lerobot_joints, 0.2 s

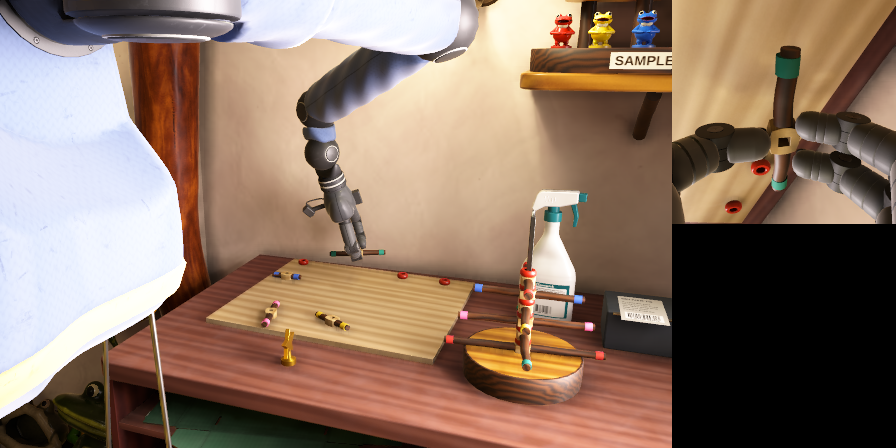R joints 89 10 -113 72 -69 -16 129, 946 -32 72, 31 -19 -93, 88 44 20, 16, tips 0 -21 158, 15 17 160, -15 17 160. Torso joints 778. Base. Camera -331 -591 524, 87 42 -27, 43 -90 0
{"j1.pos": 88.7, "j2.pos": 10.4, "j3.pos": -113.1, "j4.pos": 72.5, "j5.pos": -69.0, "j6.pos": -16.0, "j7.pos": 129.1, "grip.pos": 10, "thumb_x.pos": 0.0, "thumb_y.pos": -21.0, "thumb_z.pos": 158.1, "index_x.pos": 15.2, "index_y.pos": 17.2, "index_z.pos": 160.1, "middle_x.pos": -15.2, "middle_y.pos": 17.3, "middle_z.pos": 159.9, "t1.pos": 778.5, "forward.pos": 0.0, "left.pos": 0.0, "turn_left.pos": 0.0}

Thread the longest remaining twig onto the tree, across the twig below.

{"j1.pos": 91.5, "j2.pos": 14.5, "j3.pos": -112.9, "j4.pos": 79.5, "j5.pos": -71.8, "j6.pos": -15.7, "j7.pos": 132.8, "grip.pos": 0, "thumb_x.pos": 0.0, "thumb_y.pos": -18.0, "thumb_z.pos": 157.1, "index_x.pos": 15.2, "index_y.pos": 14.2, "index_z.pos": 159.1, "middle_x.pos": -15.2, "middle_y.pos": 15.9, "middle_z.pos": 158.9, "t1.pos": 777.3, "forward.pos": 0.1, "left.pos": 0.0, "turn_left.pos": 0.0}
